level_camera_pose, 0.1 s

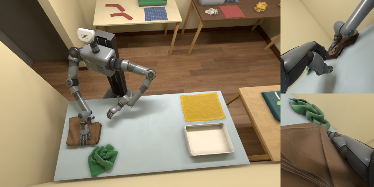R -512 1346 250, 1 96 -27, 3 -27 -96, 28, tips 58 103 74, 33 143 96, 6 153 101, -22 145 97. L -298 1265 427, -42 80 -43, 57 60 56, 31, tips 17 -23 124, 26 -71 125, 6 -71 125, -15 -71 121. Base. Camera 1329, 0 88 47, 100 0 0
R372837312501596473503473404028t500500500i500500500m500500500r500500500 L426816357458580457557560556031t500500500i500500500m500500500r500500500 B500500500

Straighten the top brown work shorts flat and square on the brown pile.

R371836313501597475503475403026t501500500i500498502m500498502r500498502
